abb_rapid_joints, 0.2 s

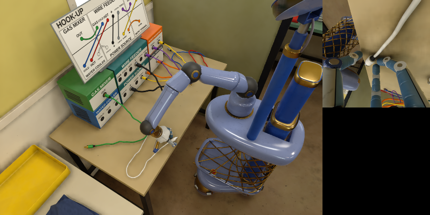R joints -38 57 28 81 -27 81 96, 325 332 817, -20 -47 -86, 92 -40 0, 27, tips 0 -43 147, 9 5 146, -10 5 147. Torso joints 501. Base. Camera -32 928 1911, 36 -53 -76, -85 -52 -4
MoveAbsJ [-37.6,57.1,28.0,80.6,-26.7,80.6,96.2], vmax, fine, tool0;
g_MoveTo 27.2;
Set_thumb [0.0,-43.3,147.1];
Set_index [8.6,5.4,145.7];
Set_middle [-10.0,5.5,147.0];
Set_torso [500.9];
Set_base [0.0,0.0,0.0];

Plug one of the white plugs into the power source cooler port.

MoveAbsJ [-37.2,57.3,28.5,80.8,-27.1,80.5,96.5], vmax, fine, tool0;
g_MoveTo 28.9;
Set_thumb [0.0,-43.2,147.1];
Set_index [11.8,6.3,148.0];
Set_middle [-10.6,5.3,147.1];
